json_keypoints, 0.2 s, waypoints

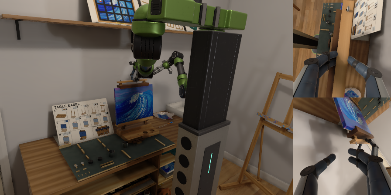R 653 -315 486, 42 70 -58, -68 67 31, 30, tips 0 -25 146, 12 23 146, -12 23 146. L 653 -108 441, -17 35 -92, 98 3 -17, 22, tips 0 20 145, 12 -19 147, -12 -19 146. Base. Camera -619 762 773, 75 -59 -29, -61 -79 6
{"right": {"points": [602.7, -398.6, 555.9, 670.2, -331.9, 478.3, 636.3, -298.4, 493.7], "thumb": [0.0, -24.6, 145.7], "index": [11.5, 22.7, 146.2], "middle": [-11.5, 22.6, 146.1]}, "left": {"points": [673.4, -150.0, 551.8, 673.2, -107.0, 437.9, 632.1, -108.3, 445.1], "thumb": [0.0, 19.9, 144.9], "index": [11.5, -18.8, 146.7], "middle": [-11.5, -19.1, 146.3]}, "base": [0.0, 0.0, 0.000]}

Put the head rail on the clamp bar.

{"right": {"points": [602.7, -398.6, 555.9, 670.2, -332.0, 478.3, 636.1, -298.4, 493.8], "thumb": [0.0, -24.3, 145.8], "index": [11.5, 22.8, 146.1], "middle": [-11.5, 22.7, 146.1]}, "left": {"points": [673.4, -150.5, 550.1, 666.0, -107.7, 437.4, 639.4, -108.6, 442.1], "thumb": [0.0, -0.1, 136.9], "index": [11.5, 0.2, 138.6], "middle": [-11.5, -1.1, 138.2]}}
